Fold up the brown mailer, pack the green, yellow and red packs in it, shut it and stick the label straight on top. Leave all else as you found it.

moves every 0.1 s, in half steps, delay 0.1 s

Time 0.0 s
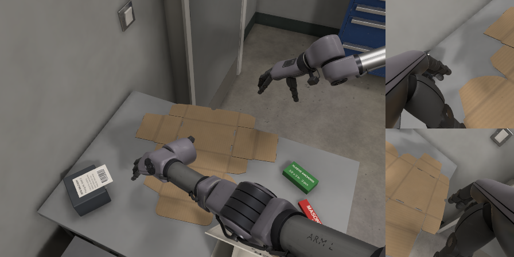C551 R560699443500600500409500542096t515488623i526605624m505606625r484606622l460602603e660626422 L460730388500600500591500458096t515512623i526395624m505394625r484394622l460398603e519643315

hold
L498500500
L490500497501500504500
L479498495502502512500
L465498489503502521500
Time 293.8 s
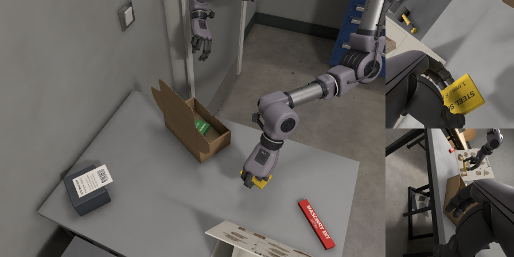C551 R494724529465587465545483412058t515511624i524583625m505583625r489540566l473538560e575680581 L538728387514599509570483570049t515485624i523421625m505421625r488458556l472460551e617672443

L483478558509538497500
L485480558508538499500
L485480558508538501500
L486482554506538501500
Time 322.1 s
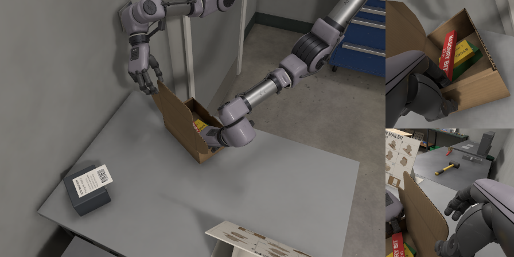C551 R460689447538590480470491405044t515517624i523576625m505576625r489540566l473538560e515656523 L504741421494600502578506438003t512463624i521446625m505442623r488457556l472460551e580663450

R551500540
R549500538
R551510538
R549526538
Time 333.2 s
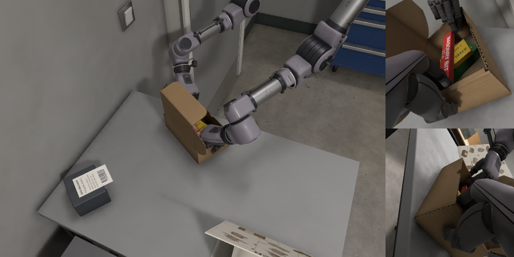C551 R481743470474589463557482419003t512539621i521557623m505558623r488542556l472540551e542678545 L504741420483598494575509434008t510467625i521445625m505441624r488457556l472460551e585668453

Lt502506499i501492500m500493500r500501503l500501502
L506494499498500502500t503508499i501490500m500491501r500502506l500501504
L517470507492500511500t504507500r500502508l500501504
L530446515487500518500t502502501i500495501m500495502l500501505
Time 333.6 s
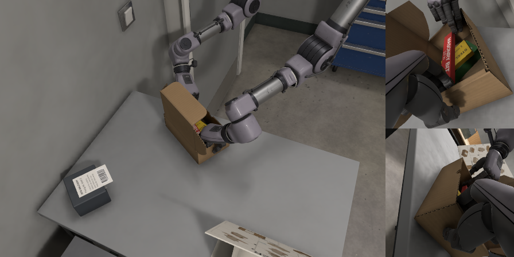C551 R481743470474589463557483419003t512539621i521557623m505558623r488542556l472540551e542677545 L504739420481598493574510434022t513473624i522437625m505434624r488459560l472461554e586669454

L537434520485500522500m500499501r500501504l500501504
L535432520485500522500t500498500r500500503l500501504
L524456512490500515500m500502500r500500502l500501502
Lm500503500
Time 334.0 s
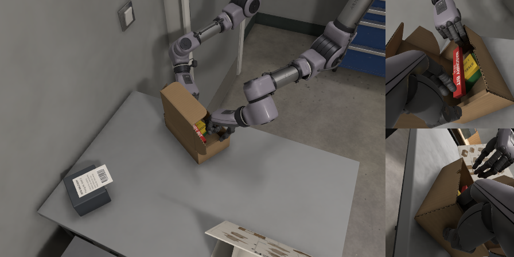C551 R481743470474589463557483419003t512539621i521557623m505558623r488542556l472540551e542677545 L510726425466593483572514432025t515473624i522434626m505431625r489460565l473462559e600677466

Lm500502500
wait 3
L505500497
L507502497
L507502497
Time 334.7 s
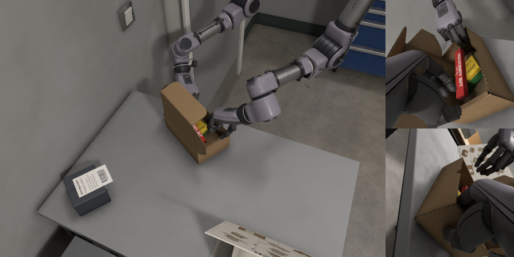C551 R481743470474589463557483419003t512539621i521557623m505558623r488542556l472540551e542677545 L510725425465592482572514432024t515473624i522434626m505433625r489460566l473462559e602678468

hold
hold
L538474490502496498500t500504500i500496500m500496500
L571448483507490497500t500507500i501493500m500493500
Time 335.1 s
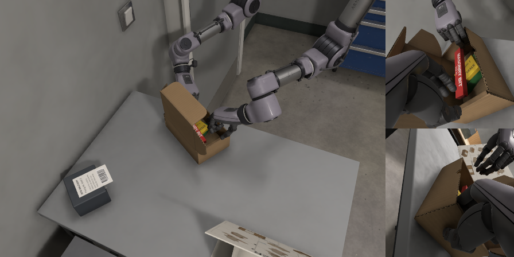C551 R481743470474589463557483419003t512539621i521557623m505558623r488542556l472540551e542677545 L511725424465592482572514433024t515473624i522434626m505433625r489460566l473462559e602678468

L579432476515484494500t500508500i501493500m500493500
L557428472522480491500
L531434466526476488500
L514444464528476486500
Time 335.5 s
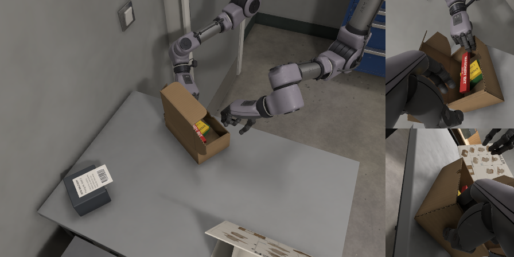C551 R481743470474589463557483419003t512539621i521557623m505558623r488542556l472540551e542677545 L524710420471595489581518444039t515480624i523426626m505426625r489460566l473462559e613680465

L498456463528476486500
L490462460526476486500
L482468457526474486500
L478474456526474488500
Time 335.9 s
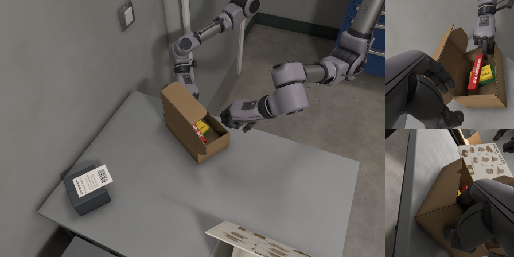C551 R481743470474589463557483419003t512539621i521557623m505558623r488542556l472540551e542677545 L523702413482598505591519463040t515481624i523426626m505426625r489460566l473462559e612678454

L476478458526474488500
L474482460524474488500
L470486457524474488500
L468490457526474490500
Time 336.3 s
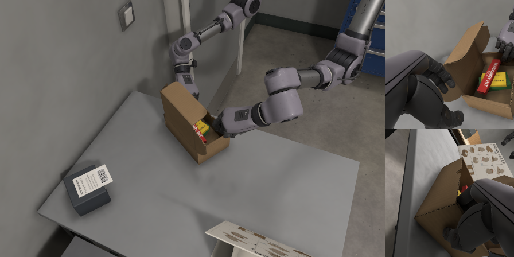C551 R481743470474589463557483419003t512539621i521557623m505558623r488542556l472540551e542677545 L518697406488597521598515485040t515481624i523426626m505426625r489460566l473462559e605673444

L468496459526474490500
L466500460524472489500
L461508466524472489500
L460520474524474491500
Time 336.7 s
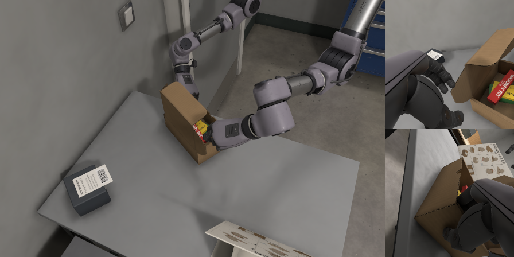C551 R481743470474589463557483419003t512539621i521557623m505558623r488542556l472540551e542677545 L510696398490592537599508506040t515481624i523426626m505426625r489460566l473462559e596667437

L457542489522478491500
L461562504515482492500
L476568509509488495500
L497562504
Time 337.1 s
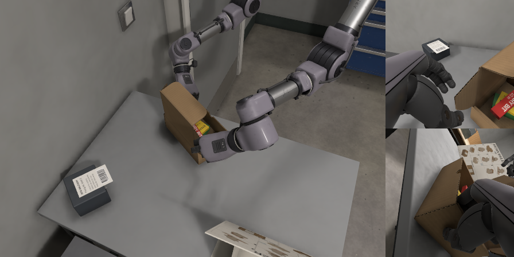C551 R481743470474589463557483419003t512539621i521557623m505558623r488542556l472540551e542677545 L501706397489586549598500521040t515481624i523426626m505426625r489460566l473462559e587661435

L508558501
L514552504
L530536515
L548518528
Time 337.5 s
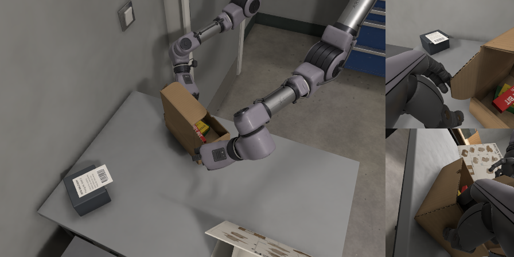C551 R481743470474589463557483419003t512539621i521557623m505558623r488542556l472540551e542677545 L502717399489586549597500522040t515481624i523426626m505426625r489460566l473462559e586660436

L554512543
L547510552
L530510557
L515508561
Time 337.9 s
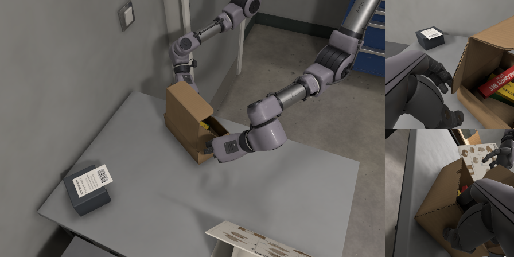C551 R481743470474589463557483419003t512539621i521557623m505558623r488542556l472540551e542677545 L511719408488587548597500523041t515481624i523424626m505426625r489460566l473462559e597670444

L498504554
L487498549
L480494537i500502499
L481492521
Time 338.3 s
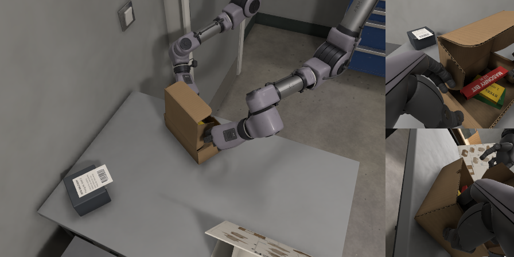C551 R481743470474589463557483419003t512539621i521557623m505558623r488542556l472540551e542677545 L510719419488587549597500523040t515481624i523426625m505426625r489460566l473462559e599674453

L496490489
L515486456
L528484436i500498501
L532486436
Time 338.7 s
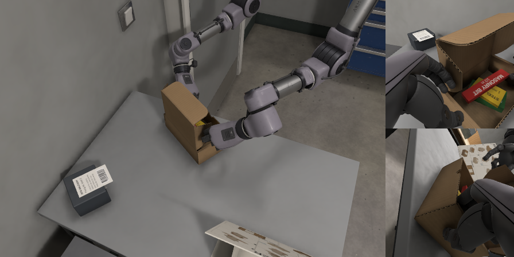C551 R481743470474589463557483419003t512539621i521557623m505558623r488542556l472540551e542677545 L510717415488586549597500523039t514481624i523427625m505426625r489460566l473462559e597673452

L550484441
L564480449
L552486467
hold
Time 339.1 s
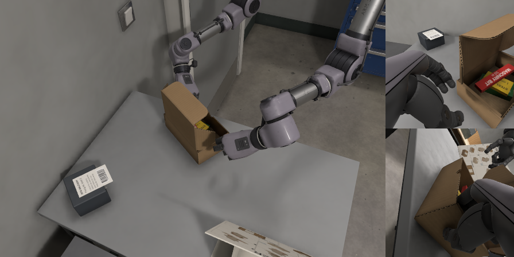C551 R481743470474589463557483419003t512539621i521557623m505558623r488542556l472540551e542677545 L520713404489587549597500523040t514481624i523426626m505426625r489460566l473462559e605672443

hold
hold
R509520497t505523490i499489496m500489495
R506512499499498496500t502508498i500496499m500496499
R504506501497498495500t500499500i500501500m500499500
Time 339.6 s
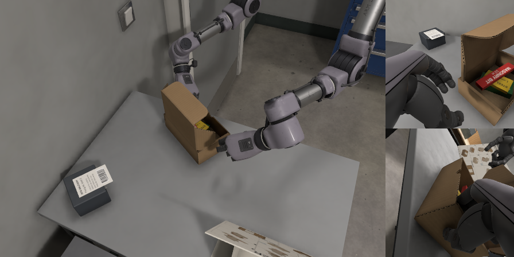C551 R481743470474589463557483419003t512539622i521557624m505558623r488542556l472540551e542677545 L520713404488586549597500523040t514481624i523426626m505426625r489460566l473462559e607672442

R502498500497498495500m500501500
R502498500i500501500
R500496500t500501500i500501500m500501500
R502480502496498497500t501499500i500503500m500503500
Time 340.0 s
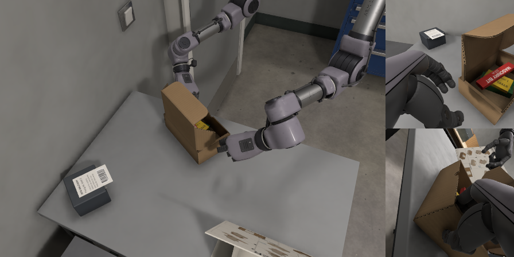C551 R481742470477589461557480420008t512536622i521558624m505560624r488542556l472540551e541677546 L521713403489586549597500523040t514481624i523426626m505426625r489460566l473462559e607672441

R503460507494496497500t501500499i500501500m500502500
R505448509t501495499i500505500m500505500r500499502l500499501
R509444509496498497500t501490501i501509501m500509501r500499505l500499504
R511444508t502489502i501509501r500498506
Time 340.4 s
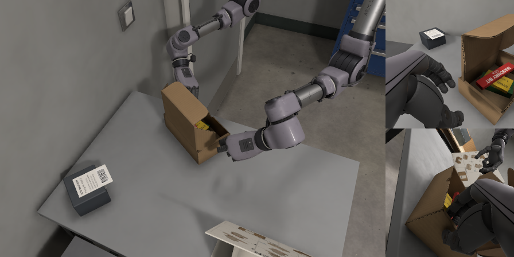C551 R482735471479588458558477422012t513535622i522561624m505562624r488542556l472540551e542678549 L521713404489586549597500523040t514481624i523426626m505426625r489460566l473462559e607672441

R509450509t502492502i501507501r500498506l500499505
R505468505t501495502m500502501r500499505l500499504
Rr500500504l500499504
Rl500499503
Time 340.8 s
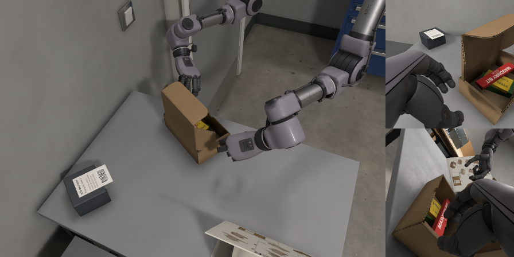C551 R484725473479588457558476422032t514524624i523570625m505570625r489540563l473538557e545679551 L521713403489586549597500523040t514481624i523426626m505426625r489460566l473462559e607672442

Rt501500500
Ri500501500
hold
R498500498
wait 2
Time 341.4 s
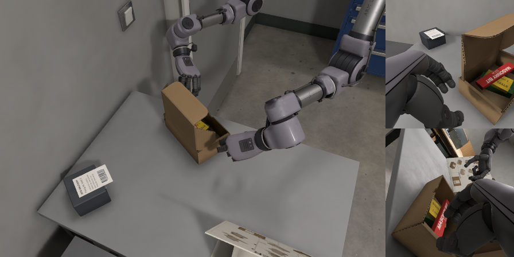C551 R484725472480588457558476422034t515523625i523571625m505571625r489540566l473537559e545679551 L521713404489587549597500523040t514481624i523426626m505426625r489460566l473462559e607672442

hold
R486482536500506498500t500498500i500501500m500502500 L464482484499500496500t501501500i500499500m500499500
R471462570503512494500t500496500i500504500m500504500 L424462470499500492500
R455446580506520489500t500496500m500504500 L395448472497500491500
